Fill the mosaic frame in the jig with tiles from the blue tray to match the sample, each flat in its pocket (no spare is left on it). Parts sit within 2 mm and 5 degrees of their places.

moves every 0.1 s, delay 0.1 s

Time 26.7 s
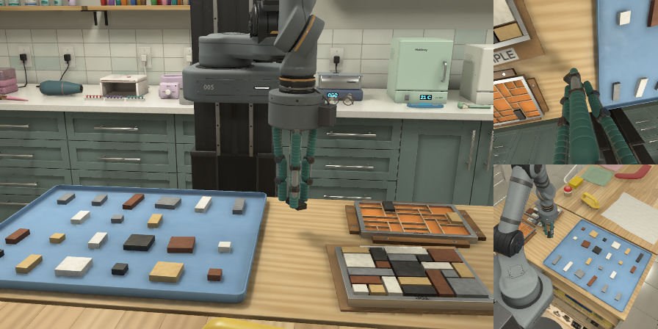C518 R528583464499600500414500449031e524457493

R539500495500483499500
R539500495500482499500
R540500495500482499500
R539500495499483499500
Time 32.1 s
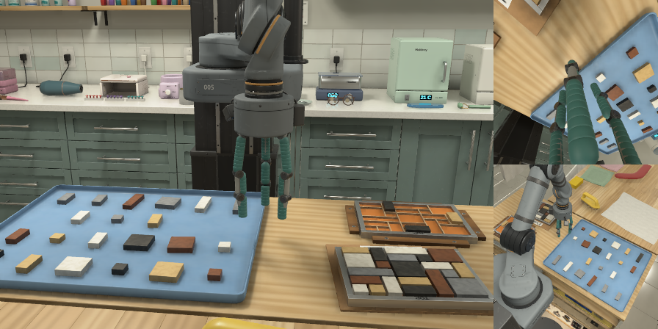C518 R503583451500600500488500401064e502459482

R443500496
R444500496
R444500496
R443501496
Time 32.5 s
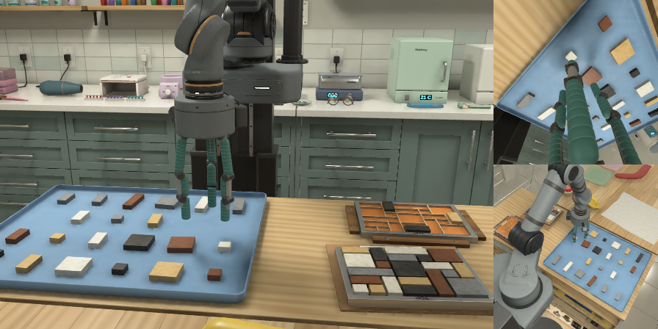C518 R482583450500600500488500401064e488459480

R448504497
R455508497500501501500
R466511497
R479514498
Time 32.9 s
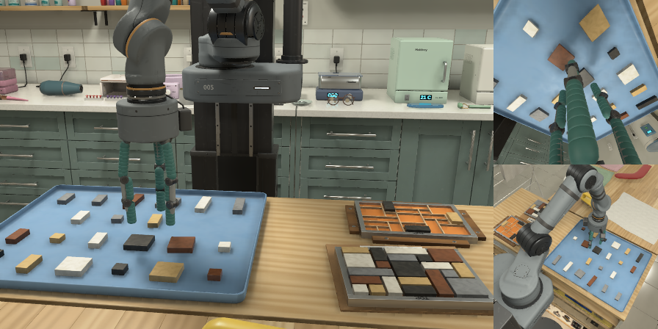C518 R459585448500600500488500401064e472462479

R489513499
R497508499
R499503499
R500501500500500500500
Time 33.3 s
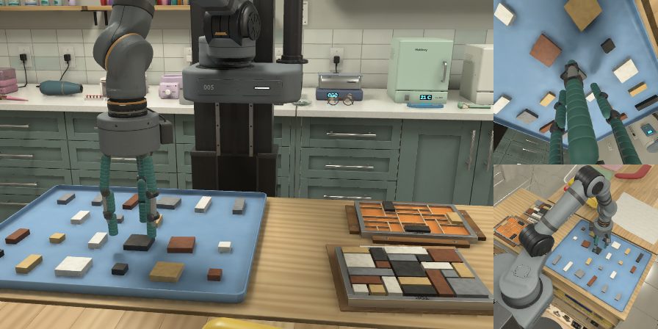C518 R453590447500600500487500401064e467467477

hold
hold
R501505499
R502509499
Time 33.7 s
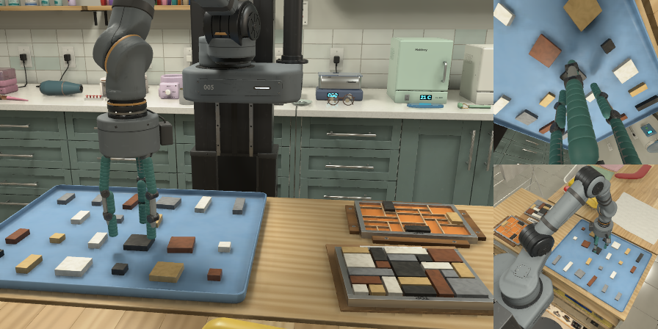C518 R453590447500600500487500401064e467467477

R502510499
R501509499
R501507500
R500504500
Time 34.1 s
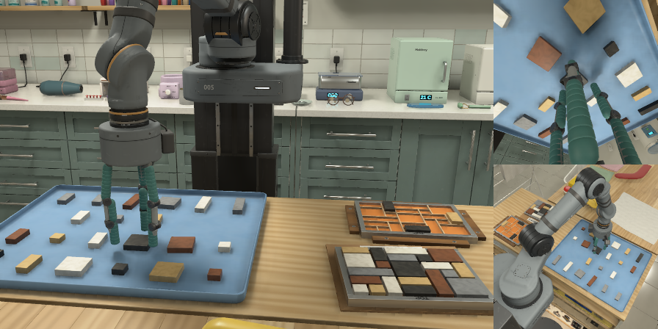C518 R453594447500600500487500401064e466470475

hold
hold
R500500500500500500460
R500500500500500500460
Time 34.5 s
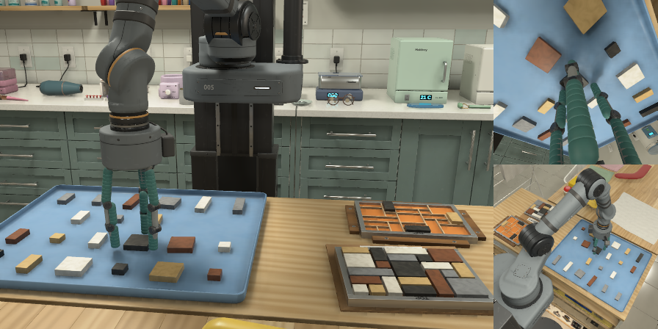C518 R453595447500600500487500401064e466470474

R500500500500500500460
R500500500500500500460
R500500500500500500490
R500500500500500500490
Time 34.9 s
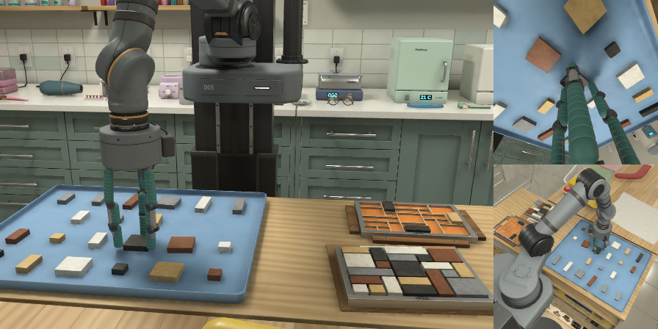C518 R453595447500600500487500401053e466470474

R500500500500500500490
hold
hold
hold
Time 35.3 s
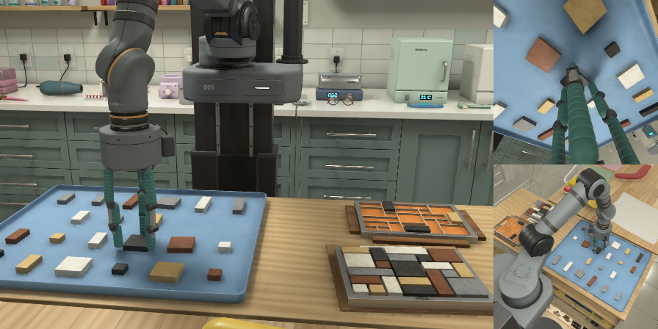C518 R453595447500600500487500401052e466470474

R501491501
R503482501
R513476503
R526475505e526480513
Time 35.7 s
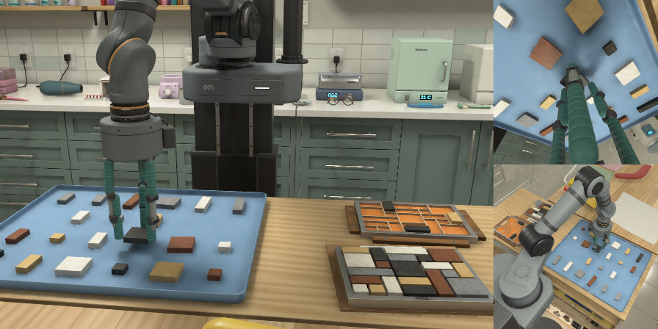C518 R456588447500600500487500401052e469465477

R541481508
R552489510
R555496510
R555499510
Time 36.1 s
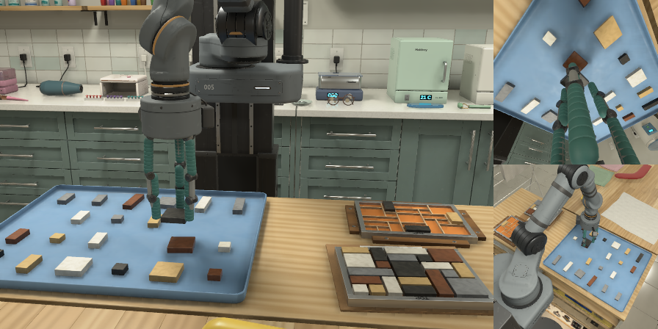C518 R473583451499600500487500401052e481460481

R555500511
R556499511
R557500511
R557500510500499499500
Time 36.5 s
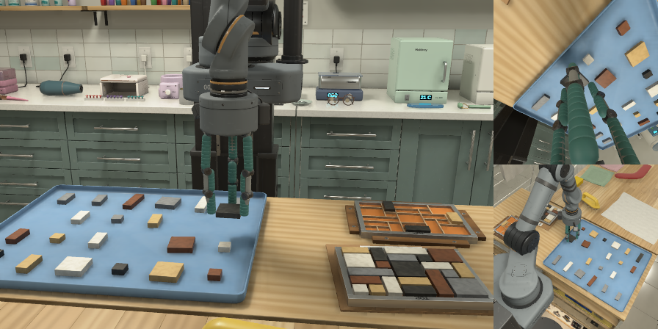C518 R497583456499600500487500401052e498457483

R556500510
R555500511
R555500511
R556500511
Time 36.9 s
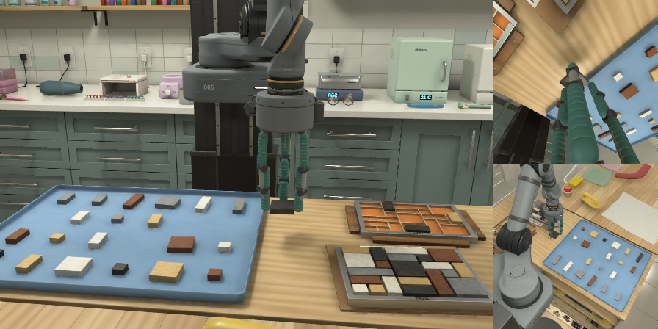C518 R524583461500600500488500401052e520457488

R557499510
R556499511
R556500511
R556500511
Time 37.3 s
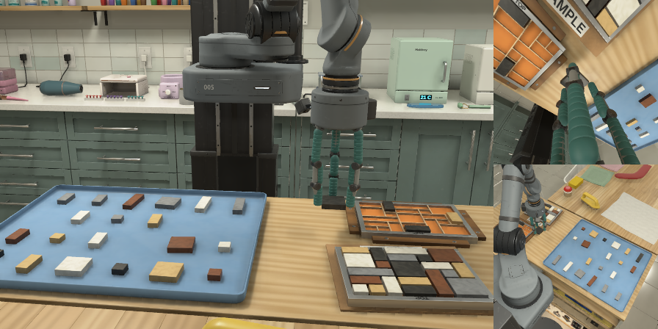C518 R546583466499600500488500401052e533458493

R556500510
R554501510
R551503510
R545505509e528514513
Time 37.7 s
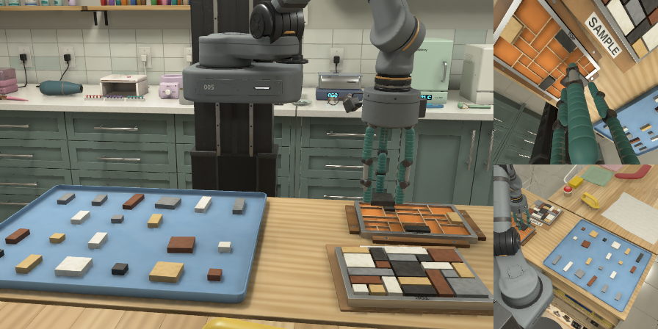C518 R569583470499600500488500401052e549461499

R534509506
R523511504
R512511502
R504510500
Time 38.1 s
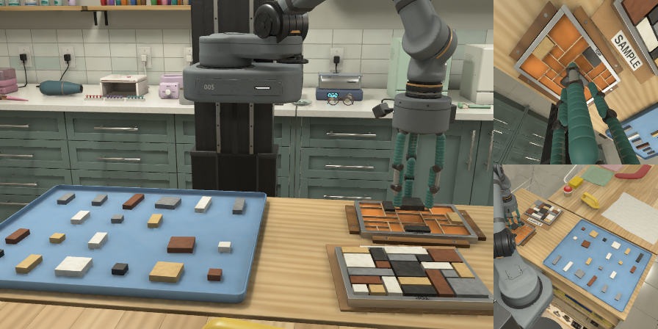C518 R583587473499600500488500401052e559468502

R500507500
R499504500
R499502500
hold
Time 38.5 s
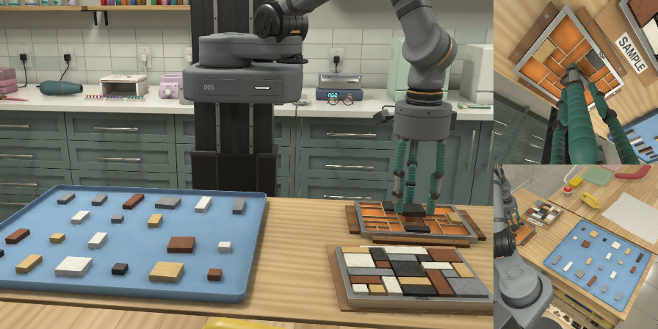C518 R583590473500600500488500401052e560470501

hold
R500502500
R500504500
R500506500
R500506500
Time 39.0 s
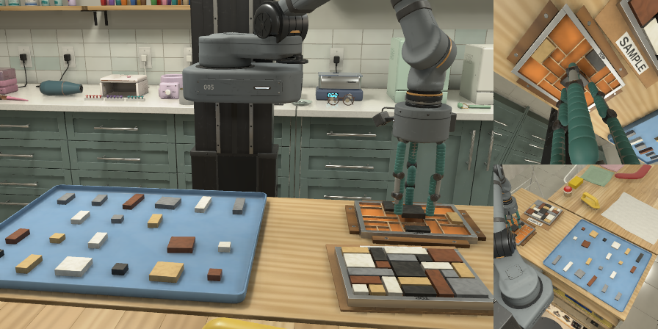C518 R583591473500600500488500401052e560471501

R500506500
R500505500
R500503500
R500501500
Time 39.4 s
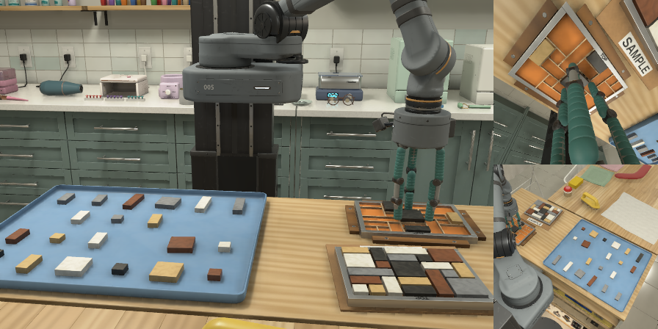C518 R583594473500600500488500401052e561473500

hold
hold
R500501500500500500510
R500501500500500500506
hold
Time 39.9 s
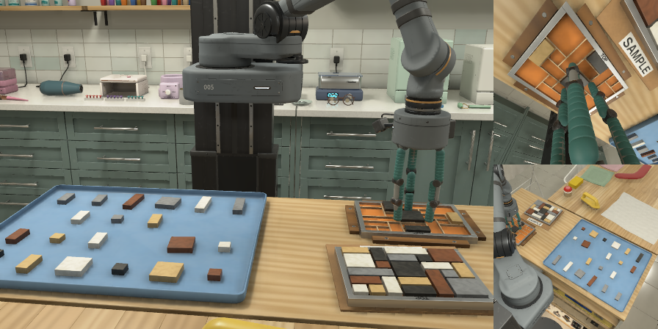C518 R583594473500600500488500401054e561473500

hold
R500495500
R500487500
R492480501
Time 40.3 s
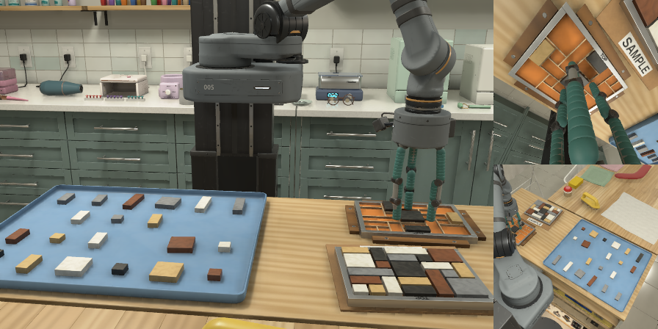C518 R583593473500600500488500401058e561472500

R480476504500501500500
R466479506500501500506
R454487508
R447494509501501501500
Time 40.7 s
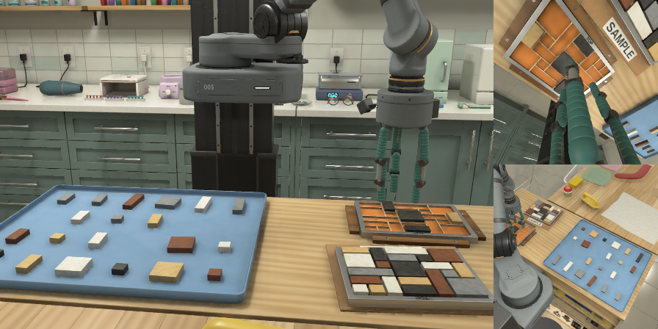C518 R570583475501600499487499401064e551460503

R445498510
R445500510500501501500
R445500510500501500500
R446500510501501500500
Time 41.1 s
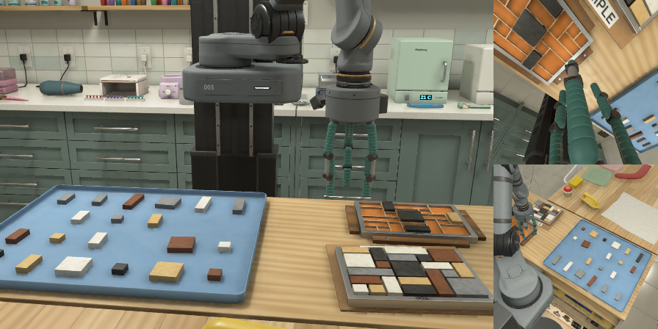C518 R549583479500600499486499401064e541455501

R445501510501501501500
R445501510501501501500e464496496
R446500510501501501500e463497501
R446499510e462499505
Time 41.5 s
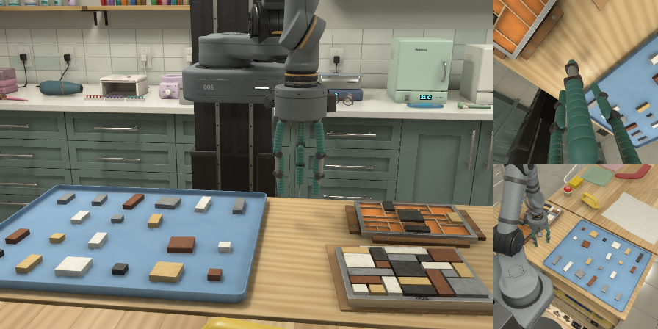C518 R525583483501600500484500401064e525452498

R445500510500501501500e462500507
R445500510500502501500e462500510
R445500510e461501511
R445500510501501501500e464504514
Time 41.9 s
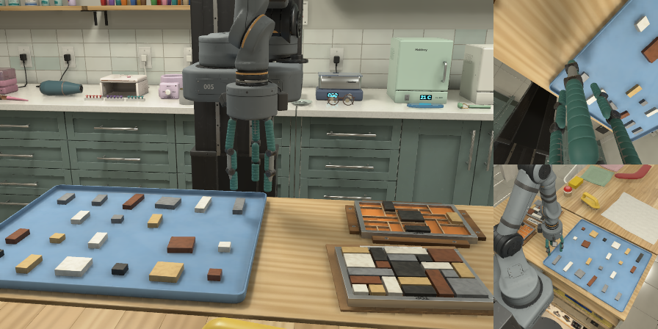C518 R499583488501600499483499402064e502451501

R444500509501501501500
R443500510
R443502510500501501500
R448504509
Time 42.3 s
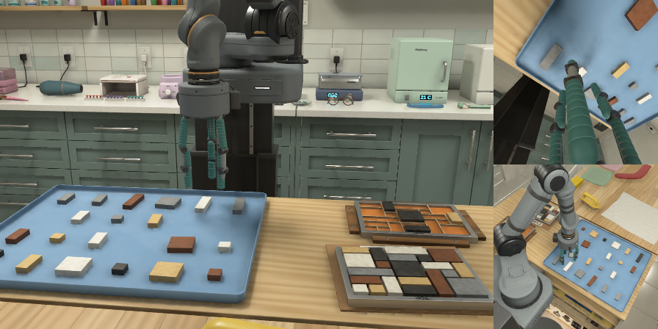C518 R478583491501600500482500402064e489452504

R456507508500501501500
R467511506501502501500
R479514504
R489513502
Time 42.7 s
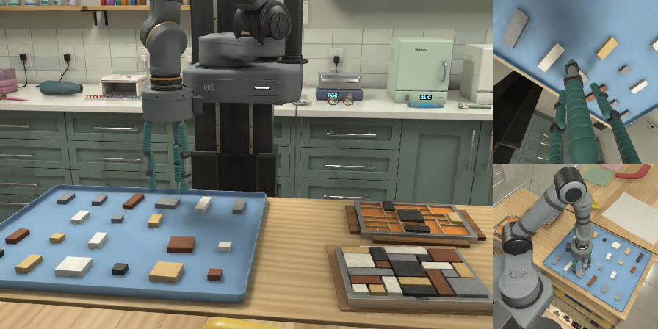C518 R461587494501600500480500402064e472455504

R496508501
R499503500
hold
hold
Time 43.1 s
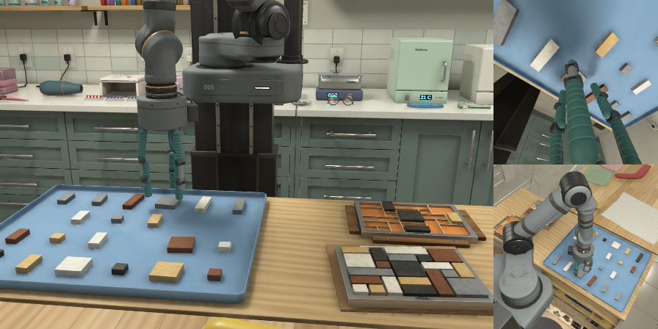C518 R459590494500600500480500402064e468458503

R500505500
R500509501
R500510501
R499509500
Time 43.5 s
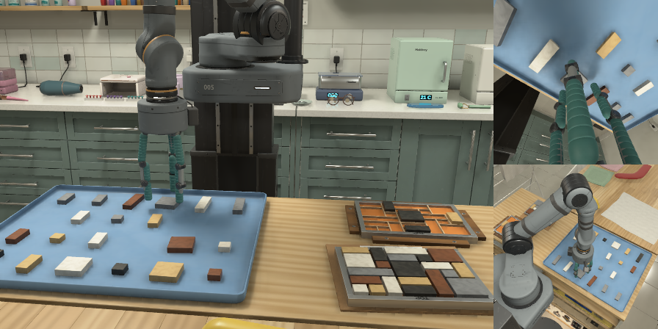C518 R459592495500600500479500402064e468460502

R500507500
R500504500
hold
hold
